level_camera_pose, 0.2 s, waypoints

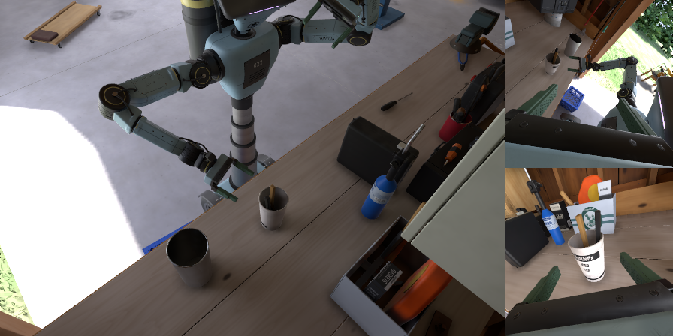R -33 902 625, 85 28 -44, -45 -1 -89, 110. L 217 533 960, -67 54 -52, -73 -34 59, 110. Camera 1066, 0 79 61, 100 0 0
R492725406585528456455499411110 L554633490433554448427466559110

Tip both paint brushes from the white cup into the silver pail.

R495735405585526455453500412110
